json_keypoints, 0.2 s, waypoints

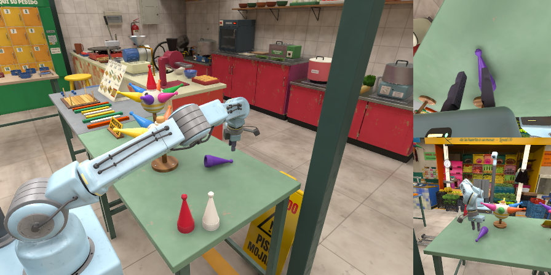R 759 76 913, 10 15 -98, -44 -88 -18, 30. Camera 94 -589 1421, 55 71 -44, 79 -62 -1
{"arm": {"points": [747.4, 58.0, 1031.2, 769.8, 97.7, 917.5, 748.2, 54.0, 908.7]}}

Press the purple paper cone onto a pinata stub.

{"arm": {"points": [752.8, 55.8, 1022.0, 772.2, 96.0, 907.9, 751.7, 51.7, 899.6]}}
